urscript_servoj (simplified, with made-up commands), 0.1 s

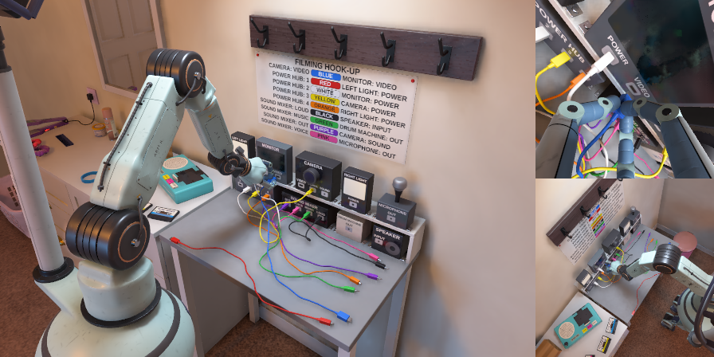R joints -16 40 113 30 -31 46, 628 117 151, 78 -3 -62, 27 -89 38, 7, tips 0 -15 145, 3 1 141, -14 10 146. Torso joints 318. Base. Camera -289 -666 863, 65 56 -51, 64 -77 -4
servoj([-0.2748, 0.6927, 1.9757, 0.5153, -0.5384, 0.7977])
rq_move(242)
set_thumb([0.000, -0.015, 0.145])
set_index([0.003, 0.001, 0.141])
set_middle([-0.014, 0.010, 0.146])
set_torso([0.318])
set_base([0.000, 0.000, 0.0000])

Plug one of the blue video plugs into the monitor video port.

servoj([-0.2690, 0.6929, 1.9599, 0.5155, -0.5076, 0.7774])
rq_move(255)
set_thumb([-0.001, -0.004, 0.139])
set_index([0.002, 0.001, 0.141])
set_middle([-0.002, -0.005, 0.138])
